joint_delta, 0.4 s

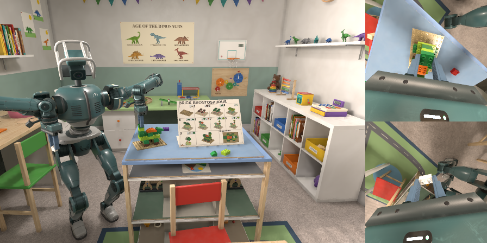R joints 133 64 -123 132 -73 84 -41, 327 -248 131, 1 -1 -100, -97 -22 0, 30. L joints 127 54 -116 120 -70 84 133, 380 222 152, 0 0 -100, -96 29 0, 30. Torso joints 257. Base. Camera 1491 -465 584, -70 65 -31, 68 73 0

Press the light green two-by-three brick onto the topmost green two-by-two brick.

R500500500500500500500470 L499498500500499499501511 B500500500
